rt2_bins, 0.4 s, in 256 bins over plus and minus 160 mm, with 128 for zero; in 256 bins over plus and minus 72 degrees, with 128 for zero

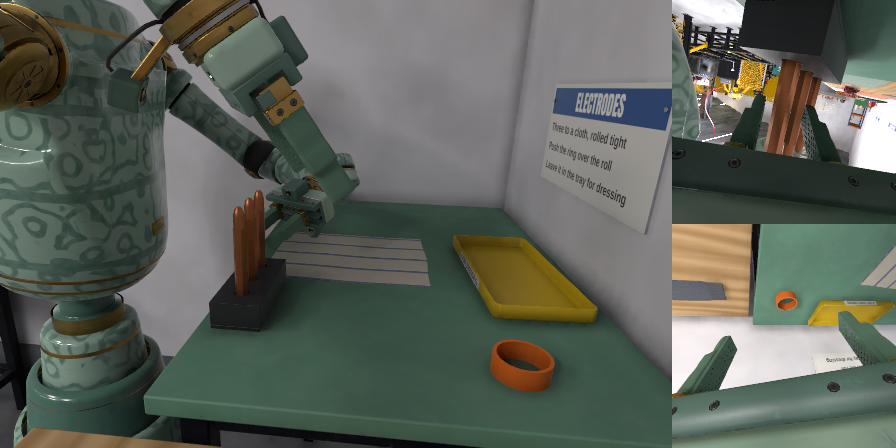R 449 -413 1115, 55 17 -82, -29 96 0, 110. L 362 -118 950, -58 -74 -35, 79 -61 0, 39. Base. Camera 457 -791 1184, 3 95 -30, 100 -2 3

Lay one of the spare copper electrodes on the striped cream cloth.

0 128 128 128 128 128 128 0 126 125 127 128 128 128 252 128 128 128
